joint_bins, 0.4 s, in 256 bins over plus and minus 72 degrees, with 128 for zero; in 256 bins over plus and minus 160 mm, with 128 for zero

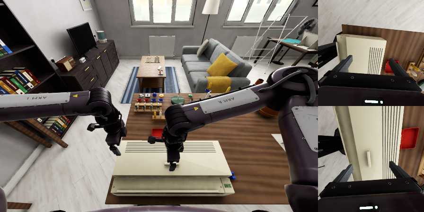R joints 102 23 -111 124 -70 0 99, 333 -56 275, 0 0 -100, 100 0 0, 110. L joints 108 50 -115 122 -74 3 71, 393 194 296, 0 0 -100, 100 0 0, 110. Torso joints 842. Base. Head 0 45. Camera 137 1 815, 70 0 -71, 0 -100 0

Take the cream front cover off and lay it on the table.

126 129 126 129 129 125 127 162 128 128 128 128 128 128 128 255 128 128 128 128 128 128
